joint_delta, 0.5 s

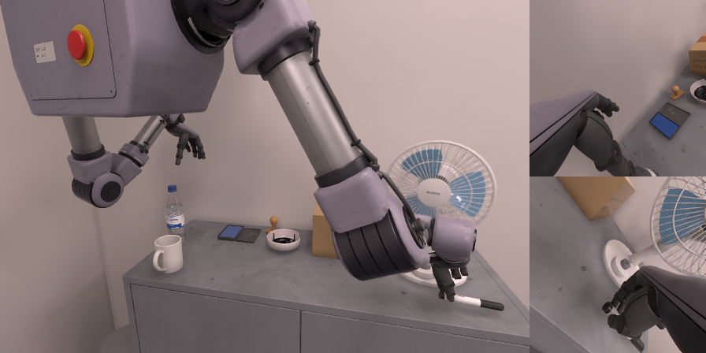R joints -4 29 78 29 -37 -27, 444 -512 51, 6 -29 -96, 96 26 -2, 9, tips 15 34 124, 21 59 125, 5 57 125, -12 41 57, -27 38 53. L joints 5 10 130 9 -98 7, 451 300 317, 0 0 -100, -100 0 0, 96, tips 15 12 123, 26 -105 124, 5 -106 125, -16 -106 122, -40 -102 103. Torso joints 722. Base. Camera -323 -440 516, 84 48 -25, 49 -87 -2

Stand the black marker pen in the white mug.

R422548708655312551491t502518493i499489496m500491496r500501499l500501499 L500500500499500500500t500500500 B500500500
